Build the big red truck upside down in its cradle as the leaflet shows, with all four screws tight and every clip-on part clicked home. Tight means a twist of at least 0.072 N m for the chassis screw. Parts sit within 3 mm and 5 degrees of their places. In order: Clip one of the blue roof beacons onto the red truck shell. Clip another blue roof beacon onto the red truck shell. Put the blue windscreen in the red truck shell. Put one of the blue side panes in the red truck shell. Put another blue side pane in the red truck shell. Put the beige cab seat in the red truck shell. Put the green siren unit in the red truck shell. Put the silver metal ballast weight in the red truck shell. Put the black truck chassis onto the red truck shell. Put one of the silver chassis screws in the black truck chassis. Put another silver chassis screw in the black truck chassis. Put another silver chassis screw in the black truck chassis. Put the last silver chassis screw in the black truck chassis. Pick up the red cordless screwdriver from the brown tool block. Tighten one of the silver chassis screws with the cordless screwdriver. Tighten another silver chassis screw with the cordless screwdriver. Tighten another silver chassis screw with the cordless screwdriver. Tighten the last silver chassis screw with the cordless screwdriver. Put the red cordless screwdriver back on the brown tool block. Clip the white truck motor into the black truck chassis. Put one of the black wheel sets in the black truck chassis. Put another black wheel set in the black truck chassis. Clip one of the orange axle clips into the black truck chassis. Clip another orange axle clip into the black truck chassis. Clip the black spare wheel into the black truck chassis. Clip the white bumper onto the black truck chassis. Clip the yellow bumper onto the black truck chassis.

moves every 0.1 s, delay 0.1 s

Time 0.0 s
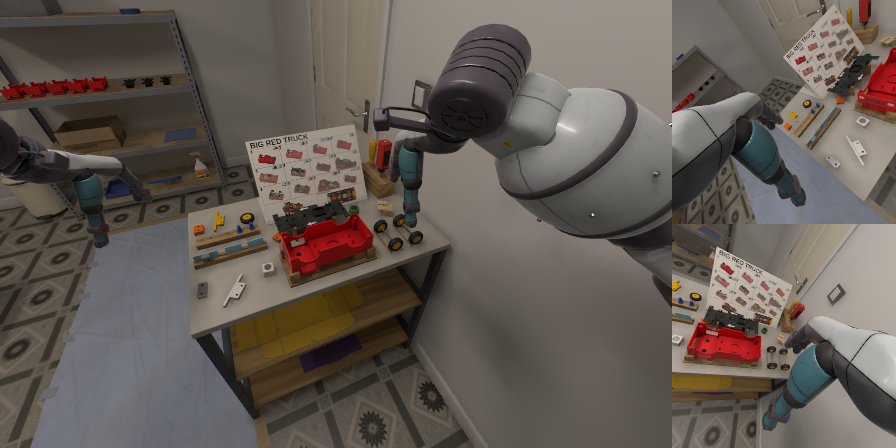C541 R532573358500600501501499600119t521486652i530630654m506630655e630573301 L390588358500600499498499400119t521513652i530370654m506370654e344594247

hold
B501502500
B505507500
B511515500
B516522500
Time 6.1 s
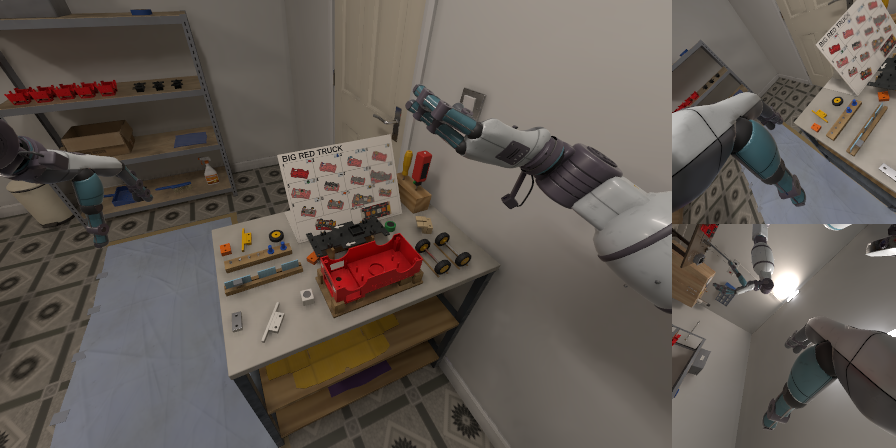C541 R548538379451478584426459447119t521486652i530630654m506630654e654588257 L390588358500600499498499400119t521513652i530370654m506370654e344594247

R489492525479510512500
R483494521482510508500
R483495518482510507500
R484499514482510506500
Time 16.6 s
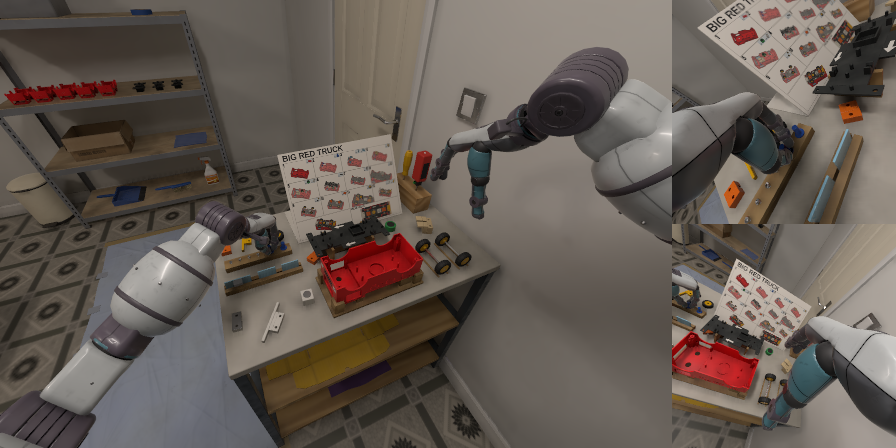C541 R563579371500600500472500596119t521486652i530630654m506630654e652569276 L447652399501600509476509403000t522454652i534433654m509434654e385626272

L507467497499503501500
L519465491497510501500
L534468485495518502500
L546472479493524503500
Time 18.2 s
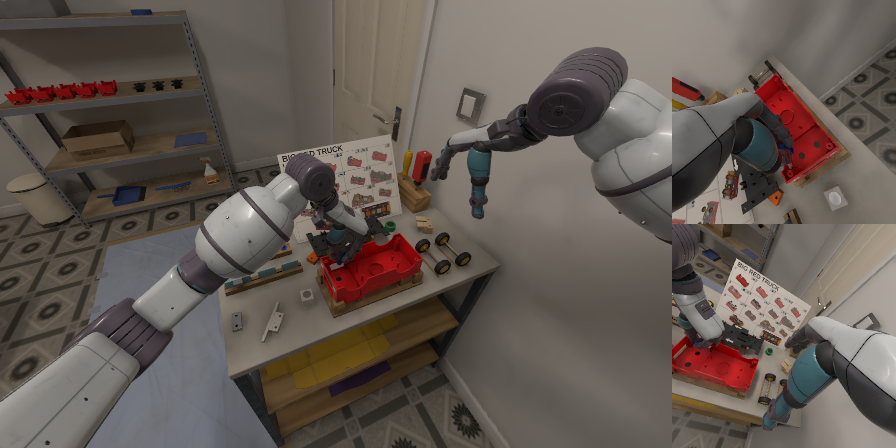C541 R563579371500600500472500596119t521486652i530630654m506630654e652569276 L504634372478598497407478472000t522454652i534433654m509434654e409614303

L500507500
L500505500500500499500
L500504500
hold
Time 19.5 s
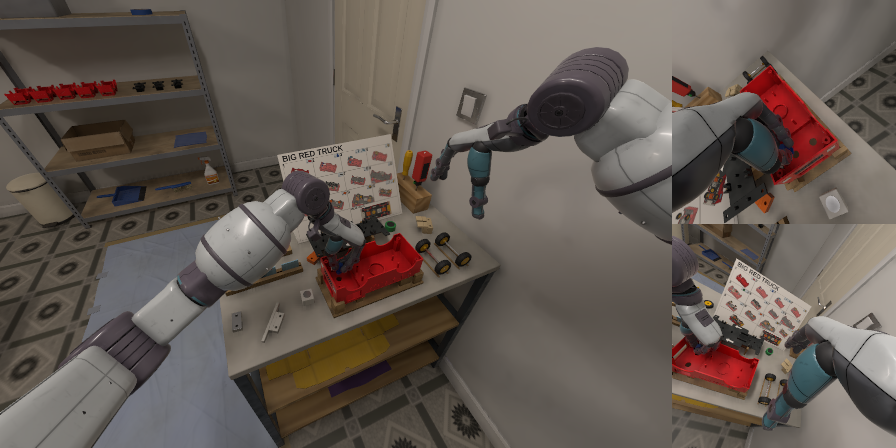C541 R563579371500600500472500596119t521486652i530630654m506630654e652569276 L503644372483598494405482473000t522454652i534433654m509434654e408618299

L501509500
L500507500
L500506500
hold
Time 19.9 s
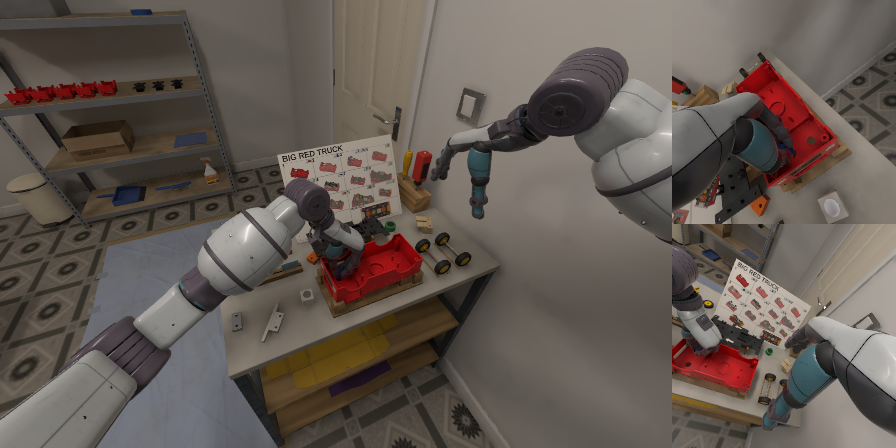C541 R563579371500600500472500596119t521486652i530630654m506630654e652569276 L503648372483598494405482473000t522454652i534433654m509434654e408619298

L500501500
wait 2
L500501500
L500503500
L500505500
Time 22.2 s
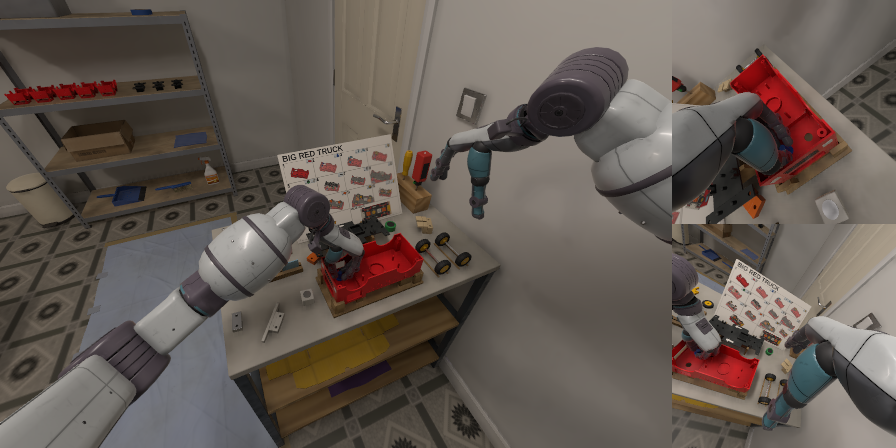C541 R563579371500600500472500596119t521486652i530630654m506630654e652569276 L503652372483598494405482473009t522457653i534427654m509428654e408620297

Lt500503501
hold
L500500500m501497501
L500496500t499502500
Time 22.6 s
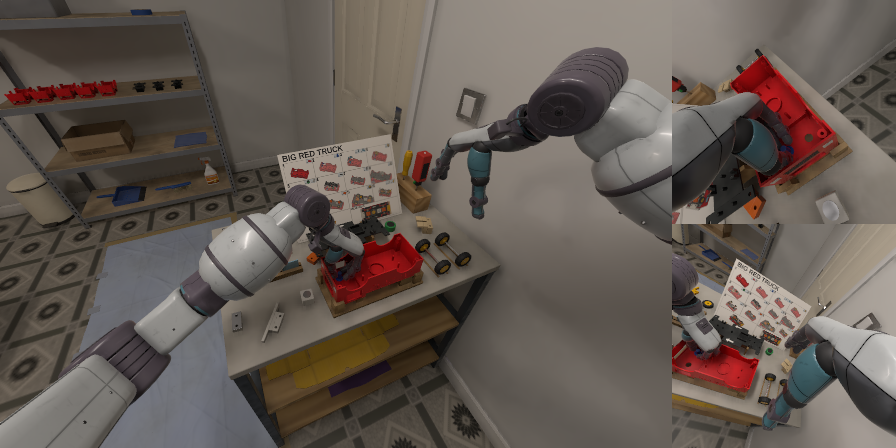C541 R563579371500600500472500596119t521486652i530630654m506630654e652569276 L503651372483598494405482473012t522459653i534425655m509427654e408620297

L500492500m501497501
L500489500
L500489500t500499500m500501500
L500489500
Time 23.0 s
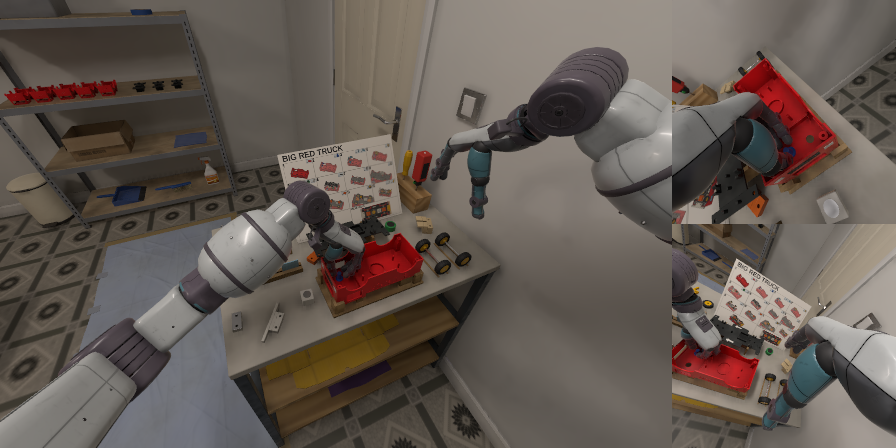C541 R563579371500600500472500596119t521486652i530630654m506630654e652569276 L503648372483598494405482473015t521460653i534425655m510424655e408619298

L499490500
L498494499
L496498498
hold
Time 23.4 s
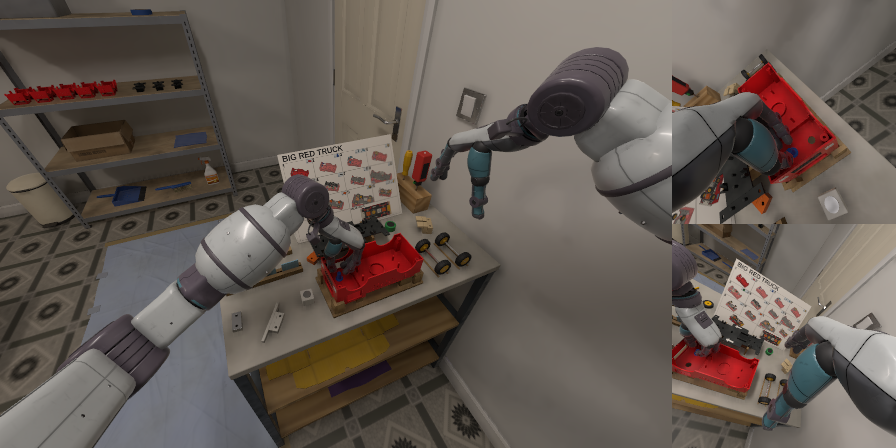C541 R563579371500600500472500596119t521486652i530630654m506630654e652569276 L502645372483598494405482473013t521459653i534425655m510425655e407618298

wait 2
Lt500498500i500503500m500503500
Lt500495500i500506500m500506500
Lt500495500i500506500
Lt500495500i500507500m499506500
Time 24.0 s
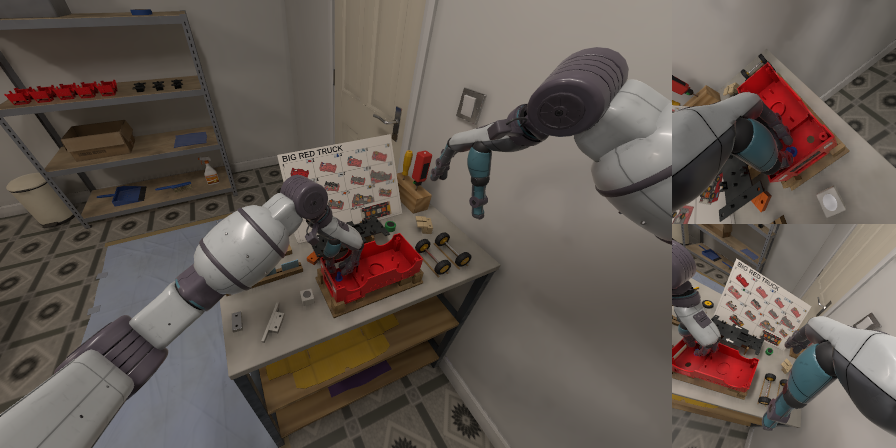C541 R563579371500600500472500596119t521486652i530630654m506630654e652569276 L502645372483598494405482473006t521456653i534429655m510429655e407618298

L500501500t500495500i500506500m499506500
L500504500t500495500
L500507500t500499499i500503499m500501499
L500508500t500495498i499503498m500503498
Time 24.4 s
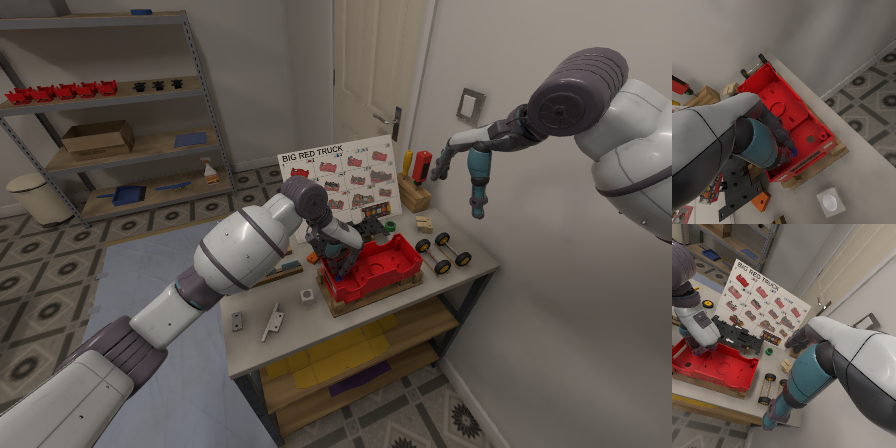C541 R563579371500600500472500596119t521486652i530630654m506630654e652569276 L502646372483598494405482473000t522451654i534435655m509435655e407619298

L500505500t501493497i499504498m500504498
L500503500t501490497i499504498m500505498
L500504500t500497500i500501500m500501500
L500507500t500496500m500501500
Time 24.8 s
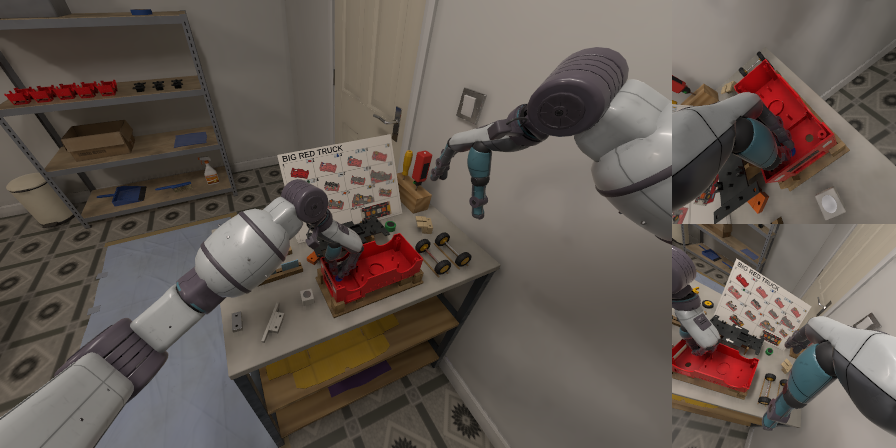C541 R563579371500600500472500596119t521486652i530630654m506630654e652569276 L502648372483598494405482473000t522449652i534437654m509437654e407619297

L500508500t500495499i499504500m500502500
hold
hold
L499508500
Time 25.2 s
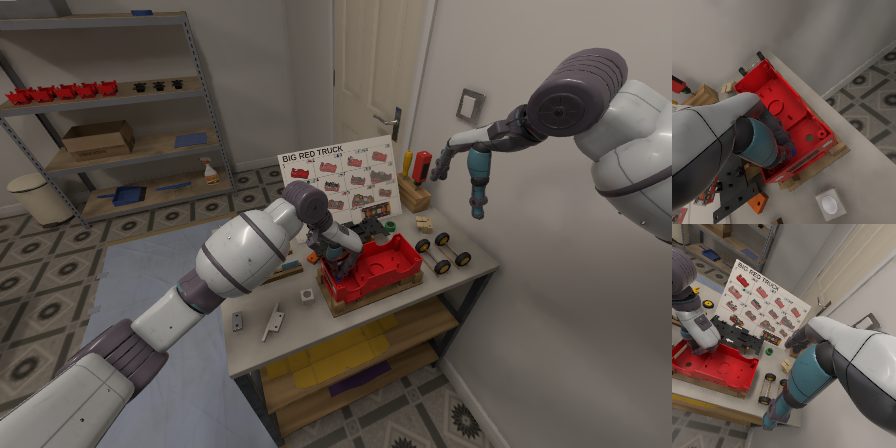C541 R563579371500600500472500596119t521486652i530630654m506630654e652569277 L502648372483598495405482473000t521450653i533439655m509438654e407619298

hold
R501500500500499500500 L499505499
R507504493500492500500 L499498499t500500499i501494501m500496500
R515508485500483500500 L499488499t500509500i502489501m500488501
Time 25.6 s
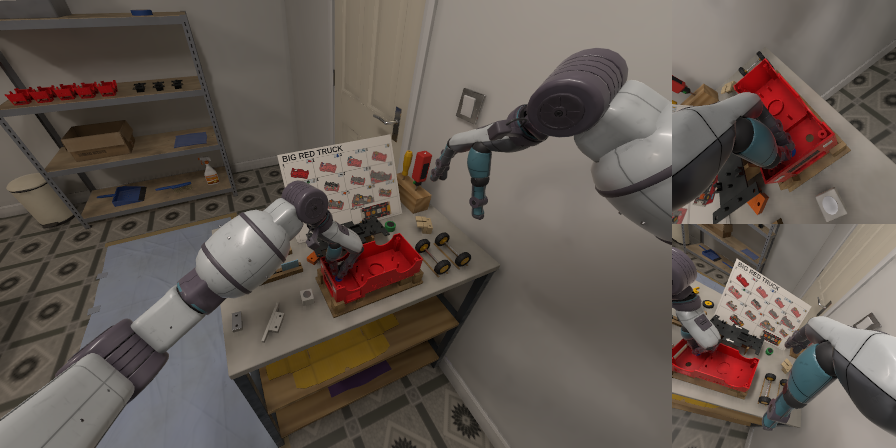C541 R564579370500600500471500596119t521486652i530630654m506630654e653569275 L502648372483598495405482473000t521449653i533439655m509438654e407619298

R525513475500474500500 L500475500t500515500i500487499m501484501
R530516469500468500500 L500465500i500486500m500485501
R532520466500465501500 L498463501i500486500
R531524468499466501500 L493466504500499499500i500492500
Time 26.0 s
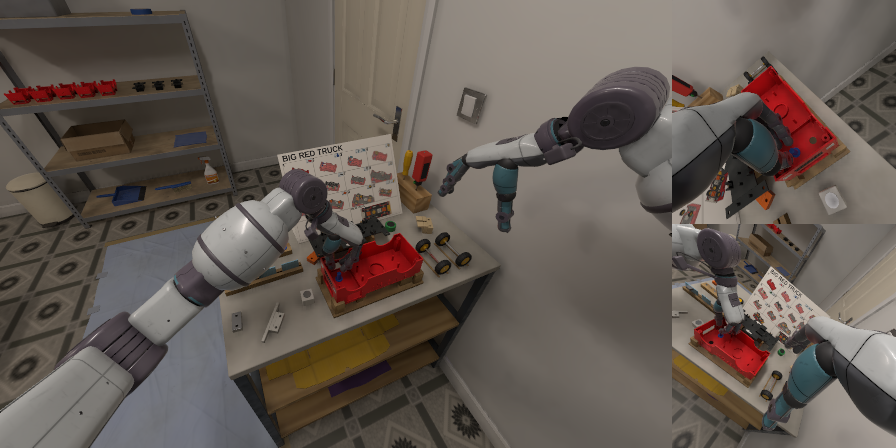C541 R574585360501600501436500577119t521486652i530630654m506630654e663565257 L502638372483598495405482473019t521463653i534425655m509421655e406615301

R525527475499472500500 L478474515501496497500
R518527482499479500500 L462487526502494494500
R509518490499488500500 L449498534502493493500
R503507496 L445507536503492492500
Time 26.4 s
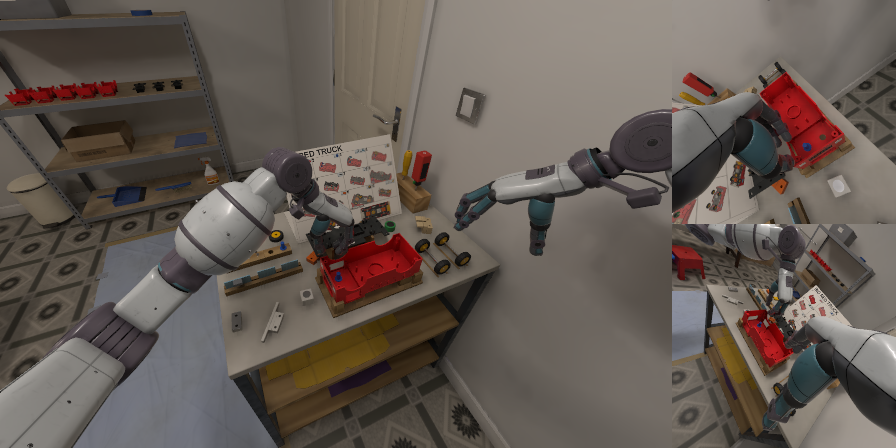C541 R583595350500600501413500549119t521486652i530630654m506630654e666564246 L491628379489599496406489467025t521464653i534419654m509419655e398612300

L444513536504492492500
L446518535504492493500
R500501500 L452521532504492494500
L460522527504493495500
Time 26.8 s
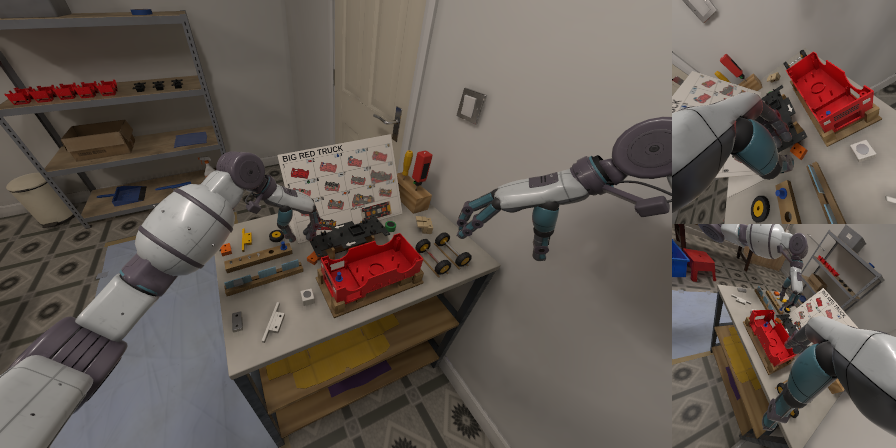C541 R584596350500600501412500547119t521486652i530630654m506630654e667564247 L469634394500600500410500456025t521464653i534419654m509419655e390613293

L471521520503495496500
L479518514502497497500
L487514508
L492511505501499500500
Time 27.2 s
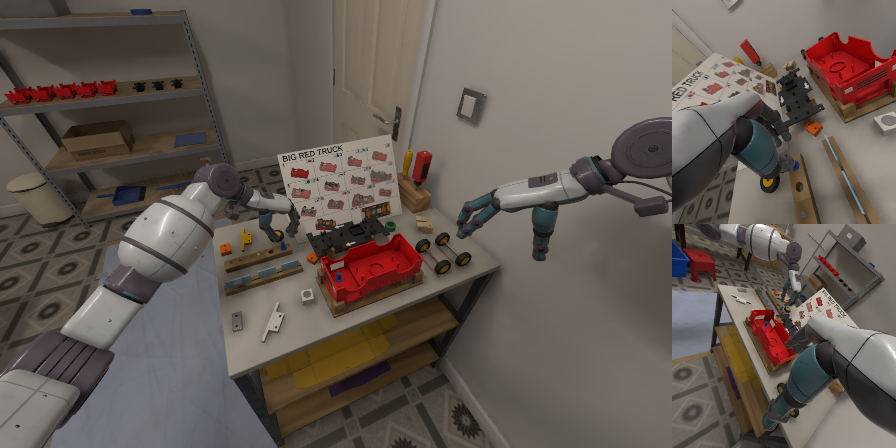C541 R583596350500600501412500548119t521486652i530630654m506630654e666564247 L457642402506600503413507450025t521464653i534419654m509419655e388615290

L497509503501499500500
L499508501
L499506500
L499504500
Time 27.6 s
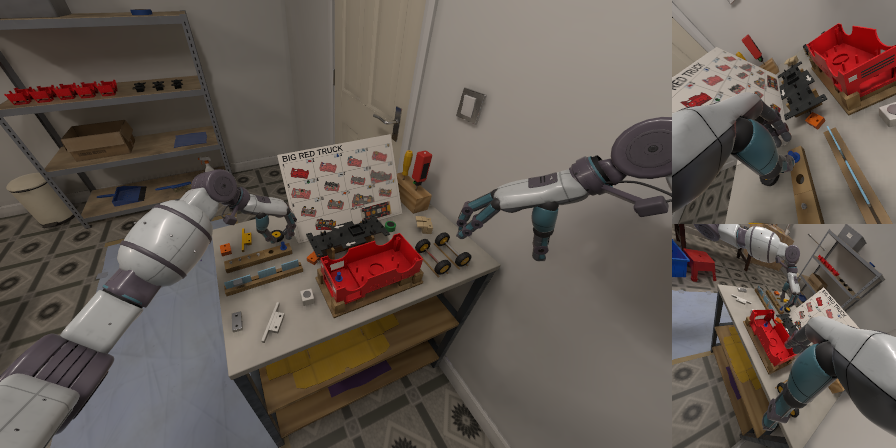C541 R583596350500600501412500548119t521486652i530630654m506630654e666564247 L456646403507600504414508450025t521464653i534419654m509419655e389616289

hold
hold
hold
L500507500
L500513501501500500500
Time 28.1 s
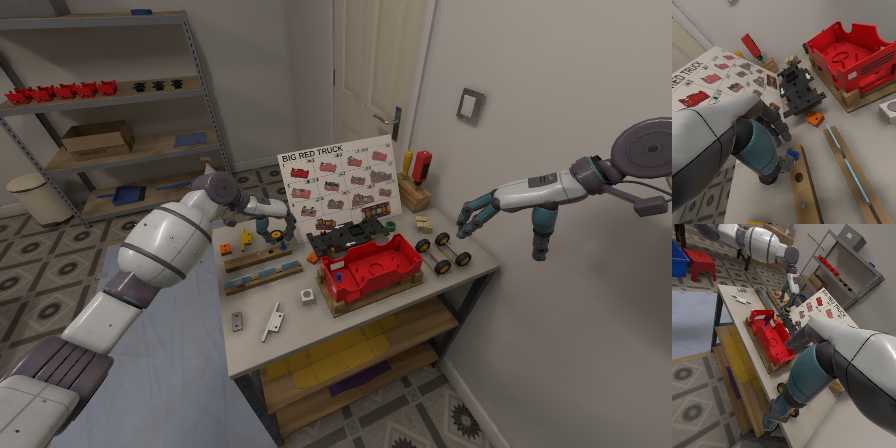C541 R583596350500600501412500548119t521486652i530630654m506630654e666564247 L456647403506600504414508450025t521464653i534419654m509419655e389616289

L499515500
L499511500
L499509500
L500508500
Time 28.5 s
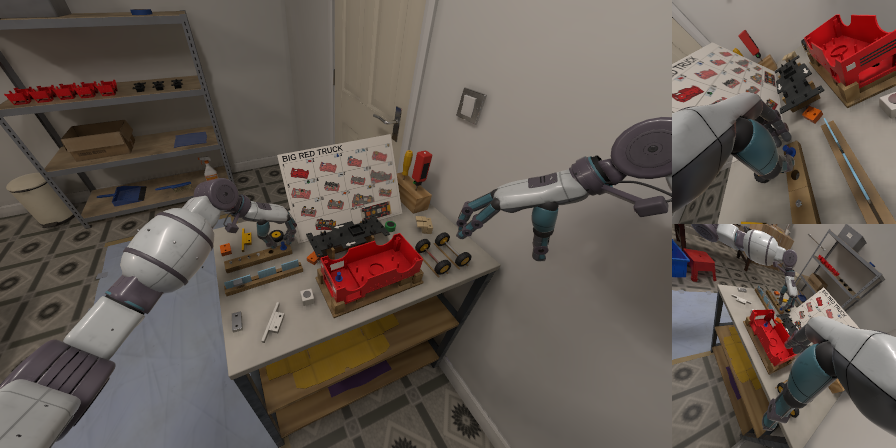C541 R583596350500600501412500548119t521486652i530630654m506630654e666564247 L456652403507600505414508450025t521464653i534419654m509419655e389618287

hold
L500502500
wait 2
Lt500499500i500501500m500503499
Lt500495500i500505500m500506499
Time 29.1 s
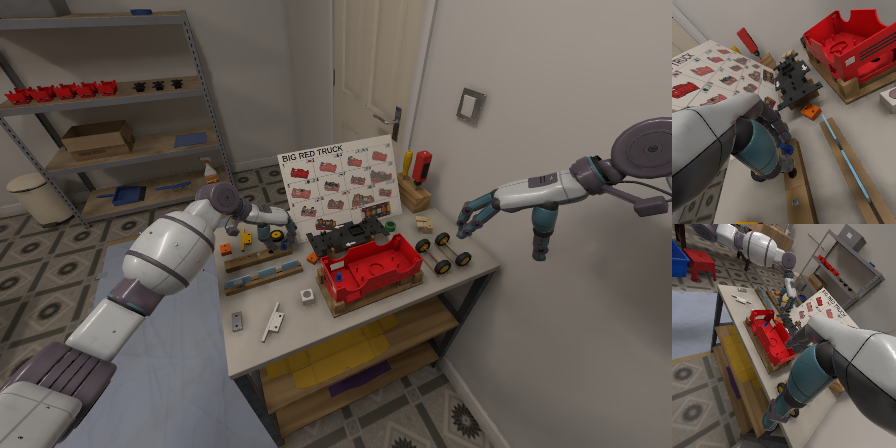C541 R583596350500600501412500548119t521486652i530630654m506630654e666564247 L456654404507600505414508450025t521464653i534419654m509419655e390618287

hold
Li500505500m500505500
Lt500496500i500505500m500504500
Li500505500m500504500
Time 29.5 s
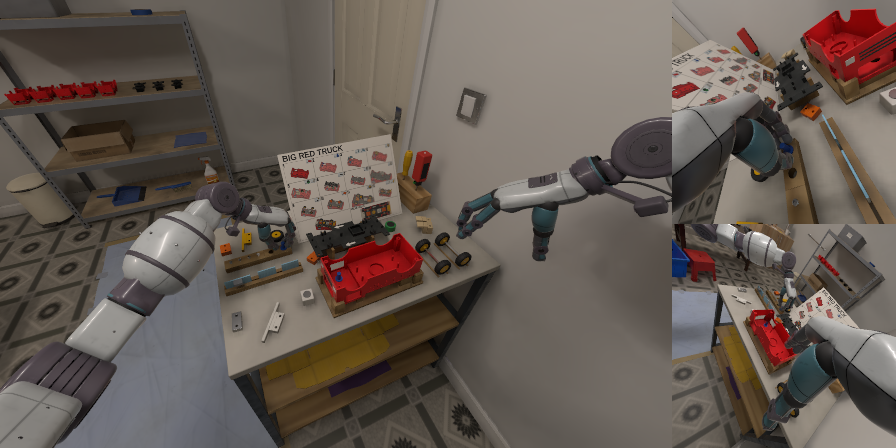C541 R583596350500600501412500548119t521486652i530630654m506630654e666564247 L456654403507600505414508450013t522459653i534425655m509426654e390618287

Lt500496500i500505500m500505500
Lt500496500i500505500m500505500
Lt500496500i500505500m500505500
Lt500496500i500506500m500505500
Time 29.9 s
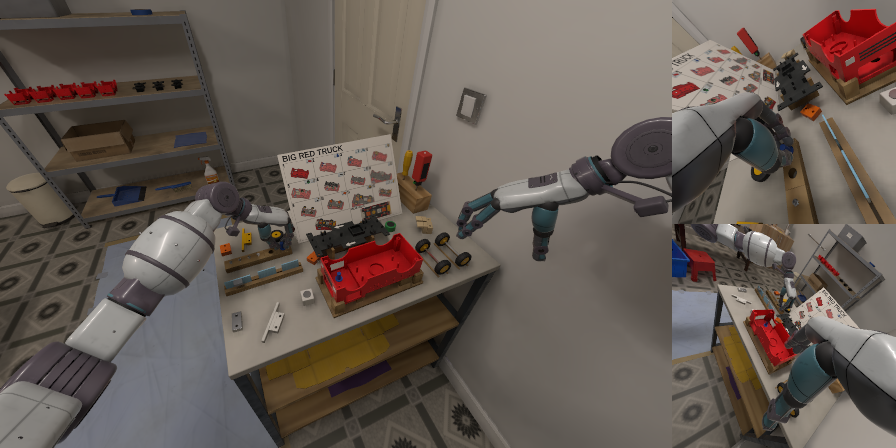C541 R583596350500600501412500548119t521486652i530630654m506630654e666564247 L456654404507600505414508450003t522455653i534431655m509431654e389618287

Lt500499500i499501500m500501500
Lt500496499i499502499m500501499
Lt501493497i499503498m500502498
Lt501492497i499504498m499503498
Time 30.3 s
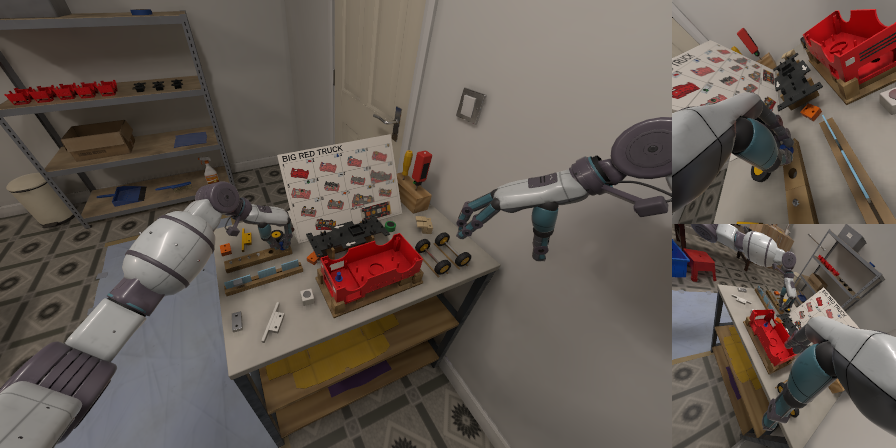C541 R583596350500600501412500548119t521486652i530630654m506630654e666564247 L456654403507600505414508450001t522454653i534432655m509432654e390618287

Lt501491497i499506498m499505498
hold
Lt500493499i499505499m500503499
Lt500495499i499504499
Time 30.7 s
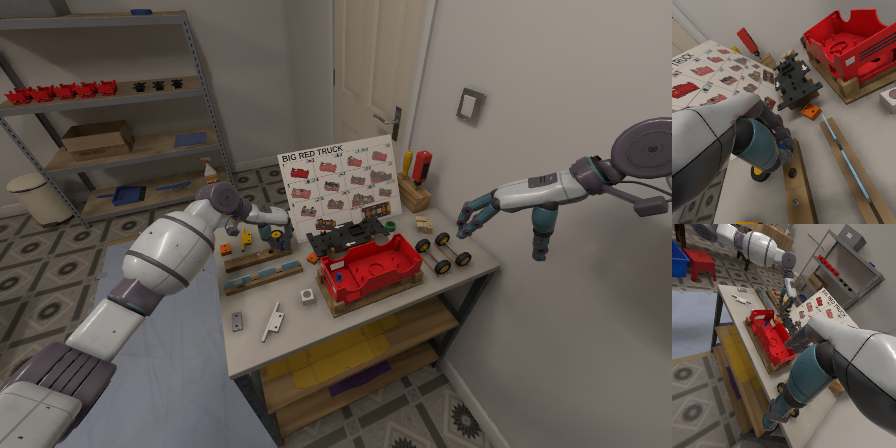C541 R583596350500600501412500548119t521486652i530630654m506630654e666564247 L455654403507600505414508450000t522452653i534432655m508434654e389618287

hold
L500498500
L500491500
L500482500
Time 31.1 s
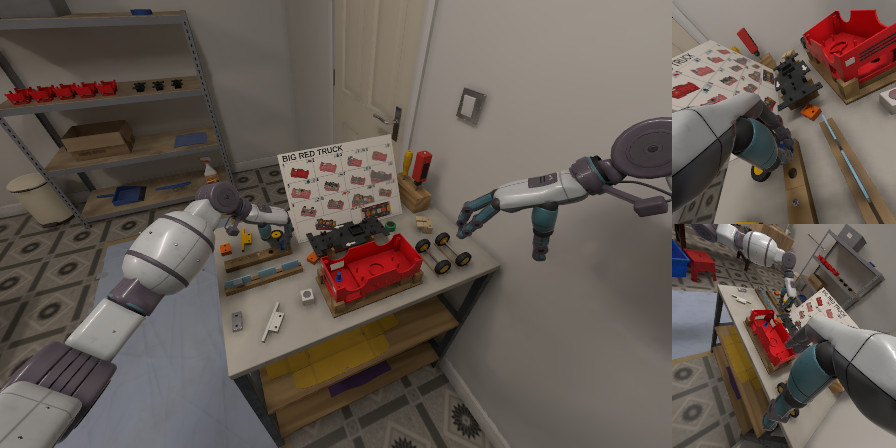C541 R583596349500600501412500548119t521486652i530630654m506630654e666564247 L456652403506600505414508450000t521452653i534432655m509434654e389618287

L504473497
L510468492499500501500t501494498
L522466482498500502500
L534468473497500503500t501493498i499505498m500503499
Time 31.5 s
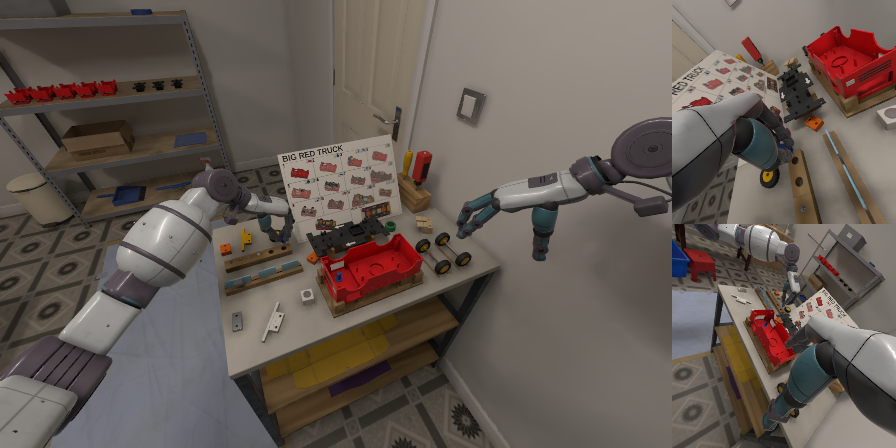C541 R584596350500600501412500548119t521486652i530630654m506630654e666564247 L460640400505600504414506450000t522452653i534432655m509434654e388615289

L544473466497500504500t501492498
L548477463496500505500i498506498
L550482461496500505500m500504498
L550485461496501505500
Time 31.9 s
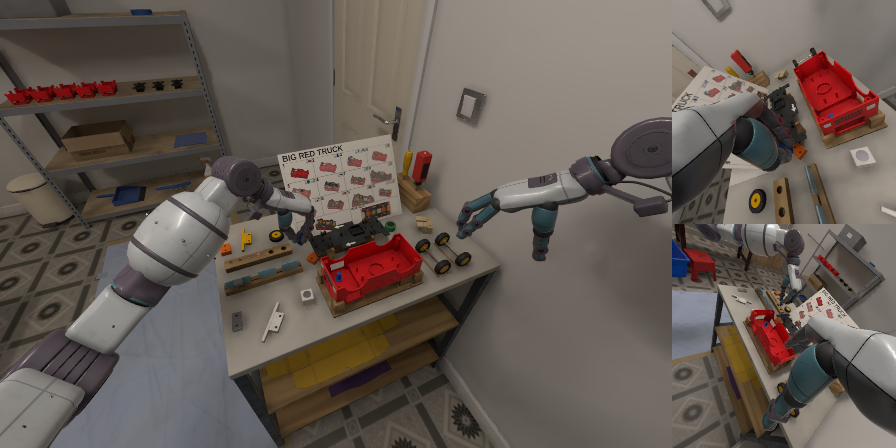C541 R583596350500600500412500548119t521486652i530630654m506630654e666564247 L479630385498600500414498449000t522452653i534432655m509434654e391615292

L551490461496501505500
L551494461496500505500
L546501465496500504500
L538507471496501503500
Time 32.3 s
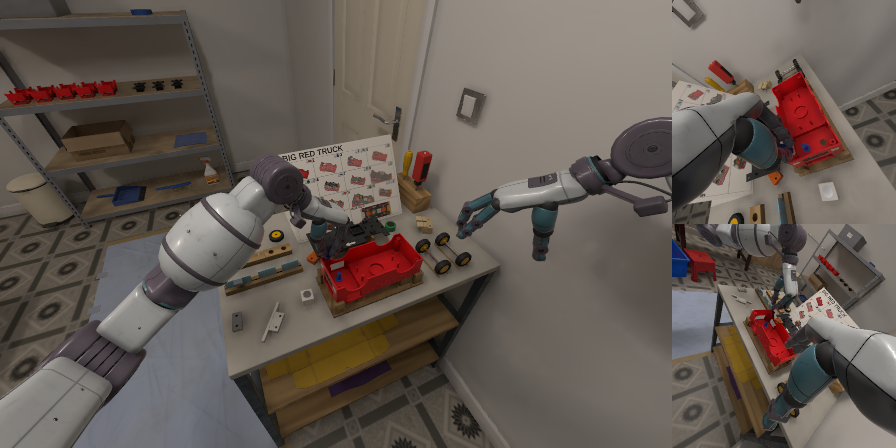C541 R583596350500600500412500548119t521486652i530630654m506630654e666564247 L499627368491599495414490450000t522452653i534432655m509434654e401617296

L526512479497501502500
L517514486498500501500
L509514493
L505512497
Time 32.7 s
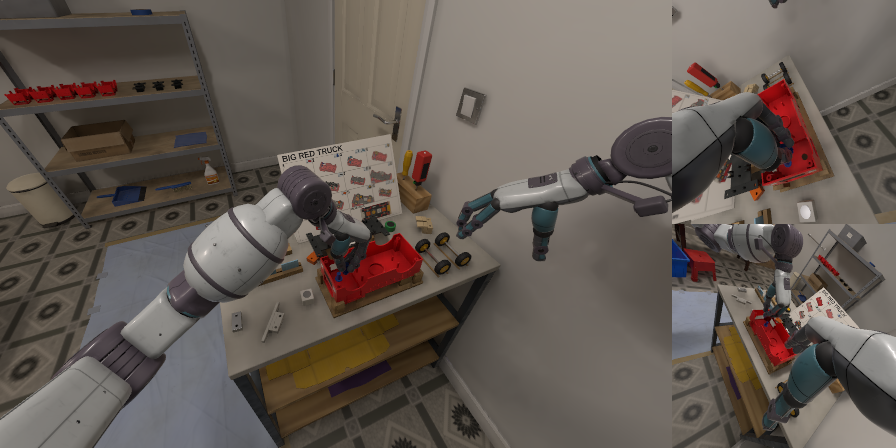C541 R583596350500600501412500548119t521486652i530630654m506630654e666564247 L507632362489599492414486451000t522452653i534432655m509434654e406621296

L502510499
L500507500
L500505500
L500503500
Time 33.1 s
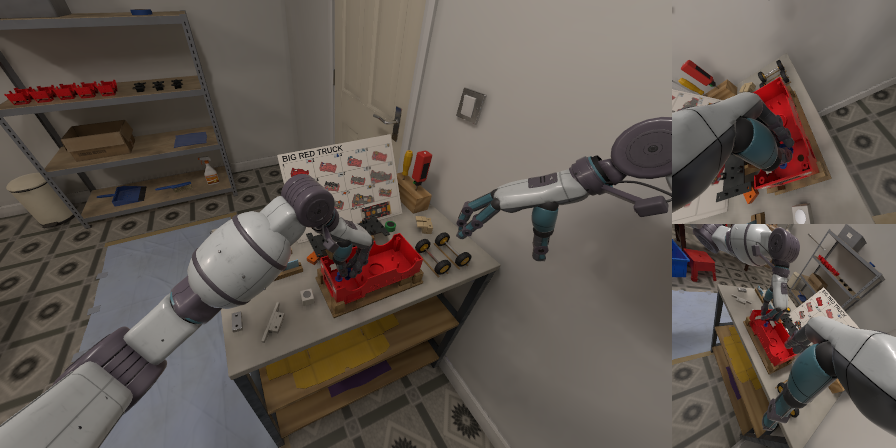C541 R583596350500600501412500548119t521486652i530630654m506630654e666564247 L508636362489599492414486451000t522452653i534432655m509434654e406622295

L500502500
L500501500
hold
hold
L500504499500500502500
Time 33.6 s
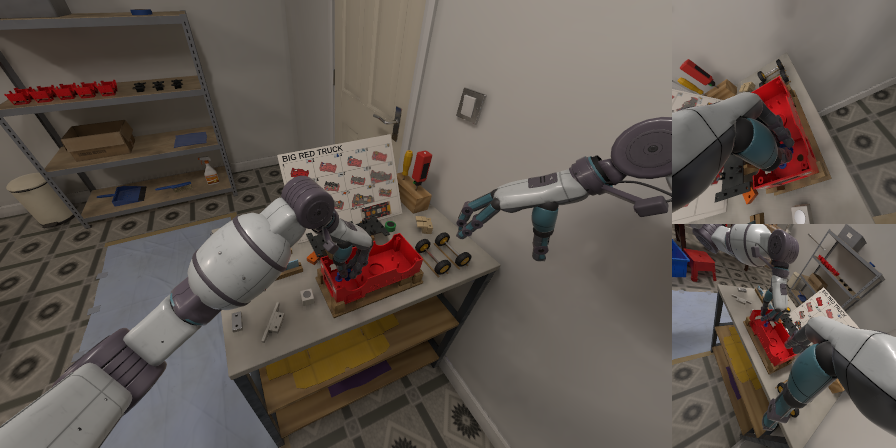C541 R583596350500600501412500548119t521486652i530630654m506630654e666564247 L508636362489599492414486451000t522452653i534432655m509434654e406622294

L500508499500500503500
L500513499500500503500
L500515499500500502500
L500516499
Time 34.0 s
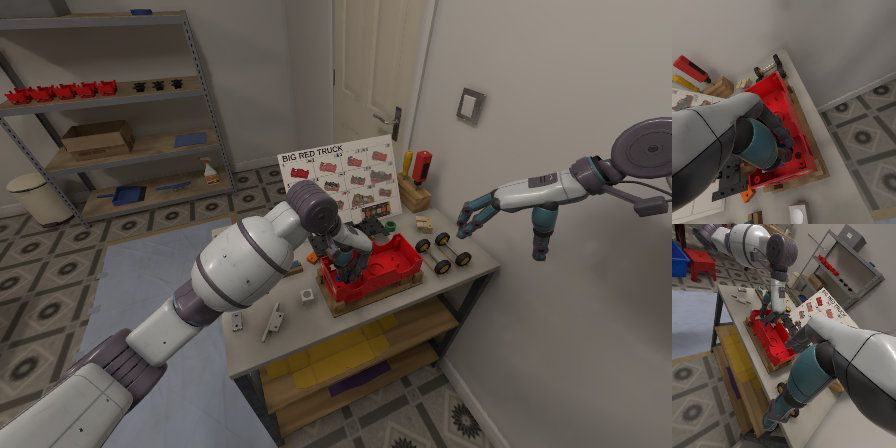C541 R583596350500600501412500548119t521486652i530630654m506630654e666564247 L508641361485599492415483451000t522452653i534432655m509434654e407623294

L500514500
L500512500
L500509500
L500507500
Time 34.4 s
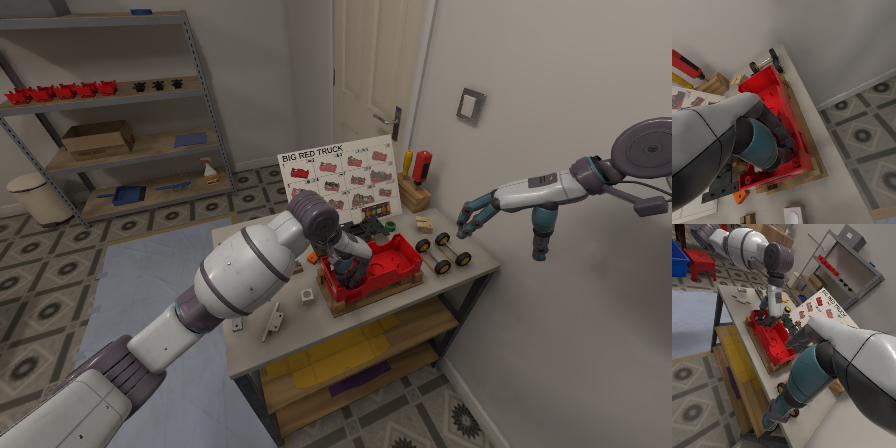C541 R583596350500600501412500548119t521486652i530630654m506630654e666564247 L508646361485598492415483451000t522452653i534432655m509434654e406624292

L500506500
hold
hold
hold
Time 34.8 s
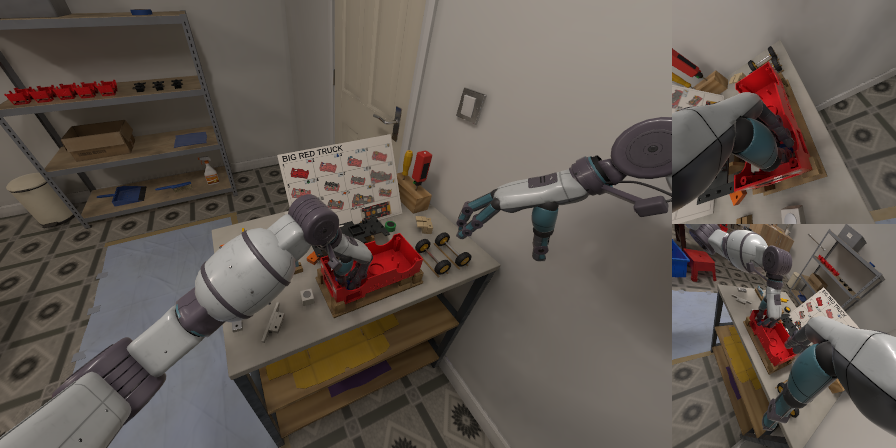C541 R583596350500600501412500548119t521486652i530630654m506630654e666564247 L508648361485599492415483451000t522452653i534432655m509434654e406625291

L500501500
L500503500
L500504500
L500505500
L500506500
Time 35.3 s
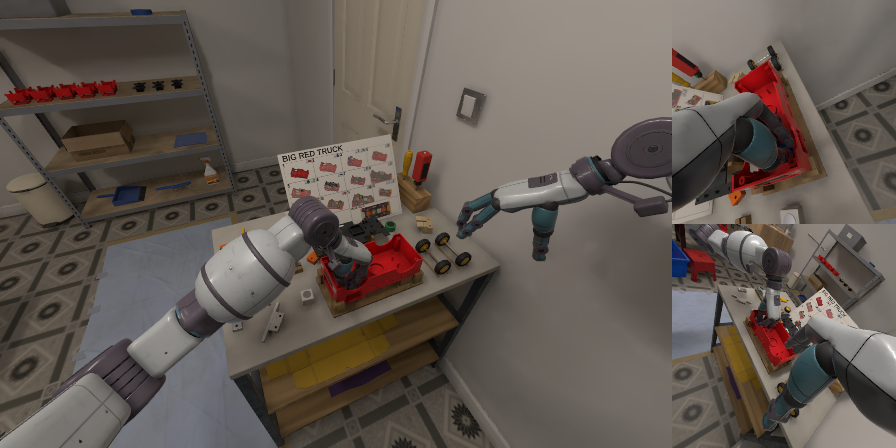C541 R583596350500600501412500548119t521486652i530630654m506630654e666564247 L508649361485599492415483451000t522452653i534432655m509434654e406625291

L500506500
L500505500
L500503500
hold
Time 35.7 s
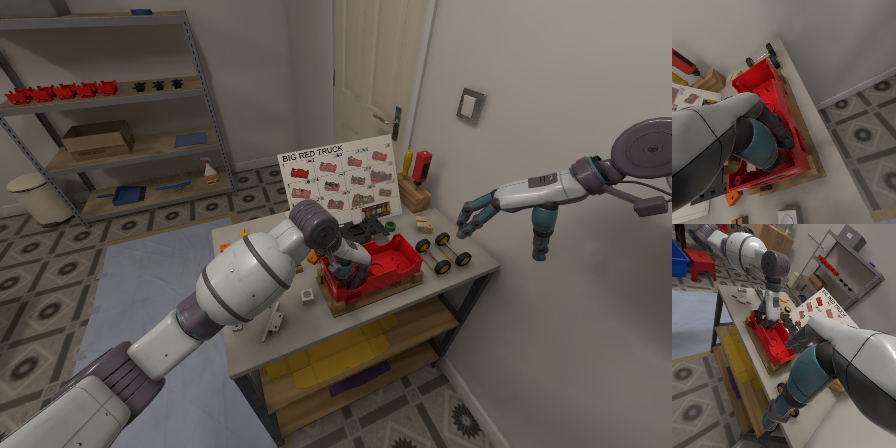C541 R583596350500600501412500548119t521486652i530630654m506630654e666564247 L507651361485598492415483451000t522453653i534433655m509434654e406626290

hold
Li499505498m500503499
Lt500495498i499502498m500500499
Lt500501499i500497499m500495500
Lt500505500i500493500m500491501
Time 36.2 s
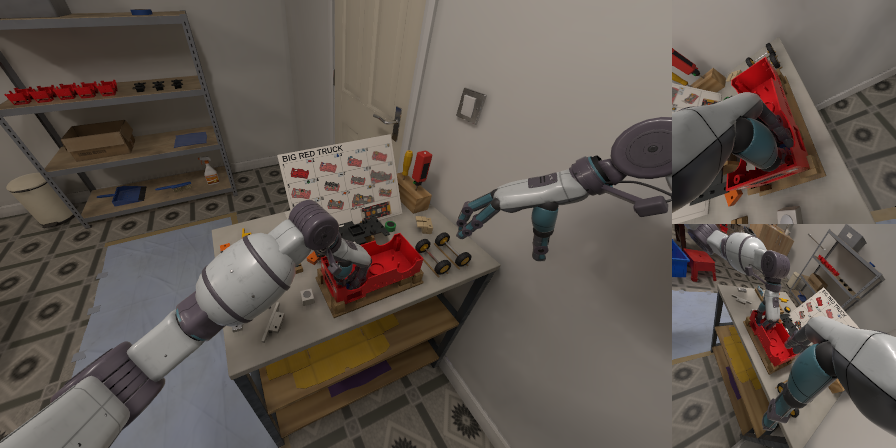C541 R583596350500600501412500548119t521486652i530630654m506630654e666564247 L507651361485599492415483451000t522453653i534432654m509434654e406626290

Lt500506500i500493500m500491501
Lt500506501m500493501
Lm500498500
hold
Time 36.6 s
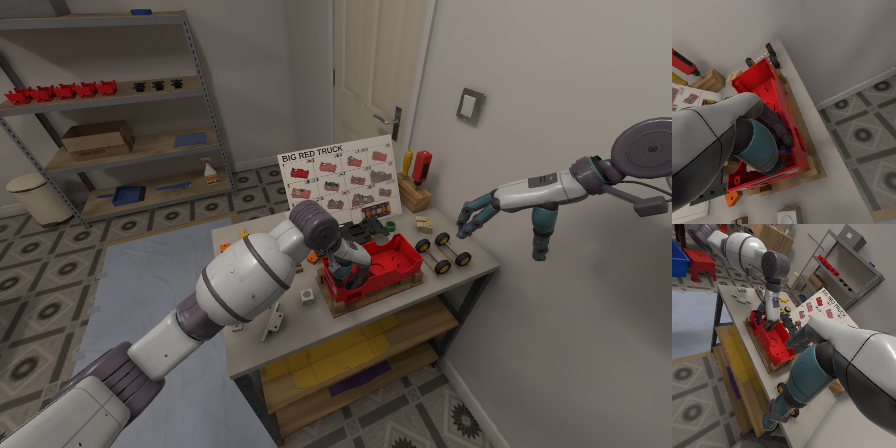C541 R583596350500600501412500548119t521486652i530630654m506630654e666564247 L508651361485599492415483451012t521458653i534425654m509425654e406626290

Lt500503500
Li500501500
hold
hold
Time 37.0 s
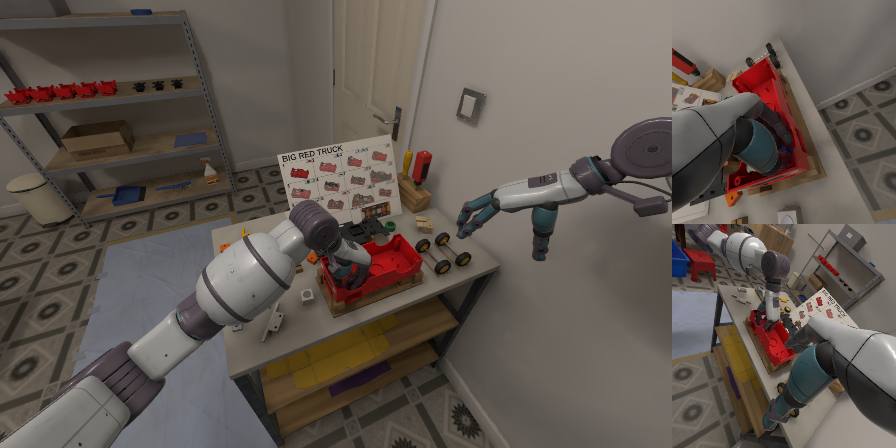C541 R583596350500600501412500548119t521486652i530630654m506630654e666564247 L508651361485599492415483450013t521459653i534426654m509426654e406626290

Lt501503501
L500496500
L500492500t501502501m501499501
L500489499
L500490499t500499500
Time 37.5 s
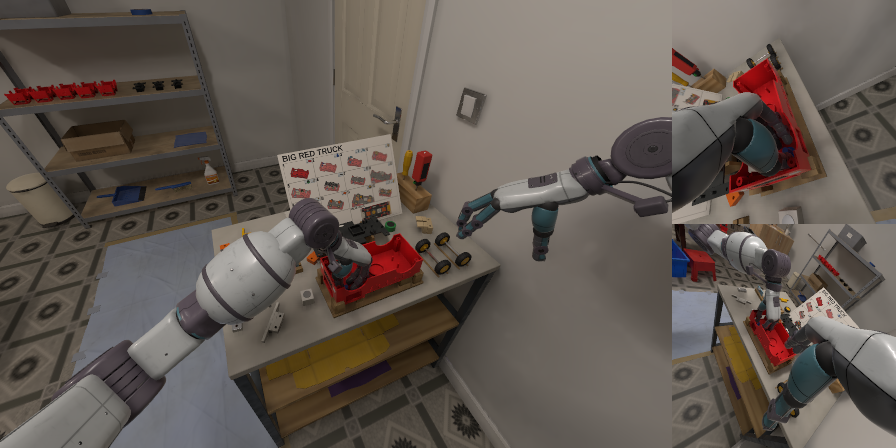C541 R583596350500600501412500548119t521486652i530630654m506630654e666564247 L508649361485599492415483451015t522461654i534426654m509425655e406625291

L499490500t500498499m500501499
L499491500m499501499
L499494500
L498498499
